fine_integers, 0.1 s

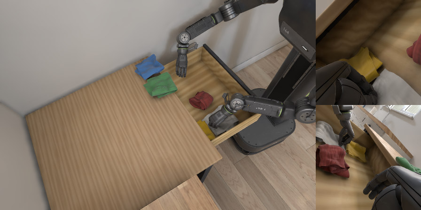R 512 -272 760, 12 21 -97, 46 86 24, 29, tips 13 19 105, 18 60 106, 3 60 105, -10 61 102, -23 62 92. L 492 53 681, 5 0 -100, -100 -6 -5, 0, tips 13 -36 104, 18 -42 105, 4 -44 106, -10 -38 102, -24 -40 92. Base. Camera 873 429 1802, -11 -48 -87, -92 38 -9
51226,-27235,76034,7416,29680,3673,2920,1278,1859,10486,1756,6035,10567,316,6043,10524,-1035,6089,10215,-2345,6223,9212,49164,5250,68102,-22552,21296,-537,0,1316,-3593,10402,1750,-4193,10500,366,-4407,10568,-1039,-3822,10174,-2364,-3986,9191,0,0,0

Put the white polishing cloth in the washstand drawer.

51259,-27208,76021,7417,29681,3667,2904,1290,1857,10490,1753,6008,10565,318,6048,10521,-1032,6093,10212,-2339,6206,9211,48636,5280,67942,-22589,21271,-535,0,1525,-5429,9605,1660,-3166,10097,410,-3728,10261,-1038,-3894,10171,-2345,-4061,9189,1,-2,0
